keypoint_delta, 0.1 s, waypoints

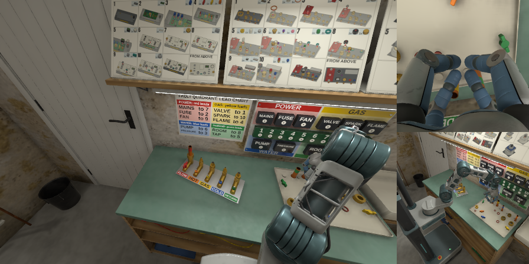R 579 629 432, -1 100 0, -37 0 93, 16, tips 0 -18 157, 17 0 157, 0 17 157, -17 0 157. Base. Camera 736, 0 61 79, 100 0 0

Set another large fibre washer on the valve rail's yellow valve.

R554507490502499496499500504t500500500i500500500m500500500r500500500 B500500500
